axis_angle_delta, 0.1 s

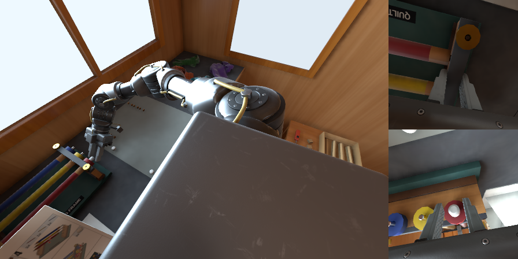R 619 -155 96, 3 70 -71, -100 5 0, 34. L 668 234 104, 0 1 -100, 5 100 1, 22. Base. Head -64 53. Camera 83 -67 704, 26 -55 -80, -90 -44 0

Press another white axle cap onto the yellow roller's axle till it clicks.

right position: 0.0 -1.6 1.4; rotation: -0.62 -0.72 0.33 3.3
left position: 0.0 0.0 0.0; rotation: -0.97 -0.06 0.23 0.7; gripper: 0.0
base: 0.0 0.0 0.0
